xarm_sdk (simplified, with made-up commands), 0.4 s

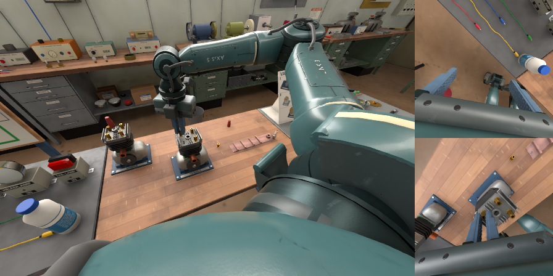R 423 -210 179, -1 1 -100, -79 -62 0, 10. L 390 391 259, -1 0 -100, 21 -98 0, 110. Base. Head -40 45. Camera 91 -52 496, 54 -46 -71, -64 -77 0
right.set_servo_cartesian([423.1, -210.5, 178.9, 179.9, 0.5, -51.8])
right.set_gripper_position(77)
left.set_servo_cartesian([390.5, 391.0, 258.9, -180.0, 0.4, 12.0])
left.set_gripper_position(850)
base.move(0.0, 0.0, 0.0)
head.move(-40.1, 45.0)

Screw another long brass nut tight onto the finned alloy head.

right.set_servo_cartesian([422.5, -211.1, 178.9, 179.7, -0.2, -104.3])
right.set_gripper_position(56)
left.set_servo_cartesian([390.6, 390.9, 258.9, -180.0, 0.4, 12.0])
